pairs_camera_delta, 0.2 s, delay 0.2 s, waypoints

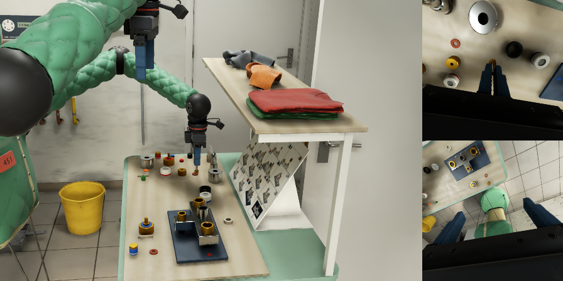R -151 -166 1065, -3 94 34, -3 34 -94, 110. L -51 76 1666, -3 94 35, 15 35 -93, 6. Camera 1593, 3 -94 -35

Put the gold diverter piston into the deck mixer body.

R: position x=+0 y=+0 z=+0 rotation rx=+0.1 ry=+0.1 rz=-0.1 | L: position x=-5 y=+10 z=-62 rotation rx=-0.4 ry=+0.0 rz=+0.1
